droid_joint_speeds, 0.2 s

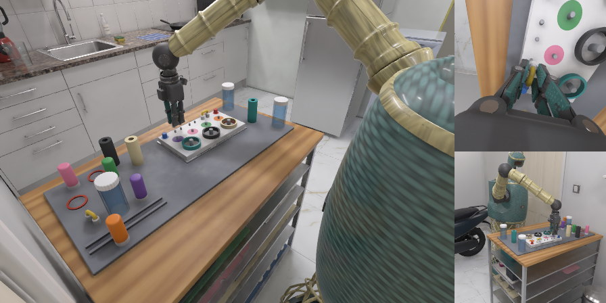R joints 129 22 34 93 -48 -57 -39, 808 -157 93, 0 0 -100, -98 20 0, 17. Torso joints 588. Base. Camera 168 403 546, 47 -65 -60, -82 -57 -2

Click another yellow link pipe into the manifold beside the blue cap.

[-0.06, 0.02, -0.02, 0.02, -0.05, 0.06, -0.13, 1.00, 0.000, 0.000, 0.000, 0.00]
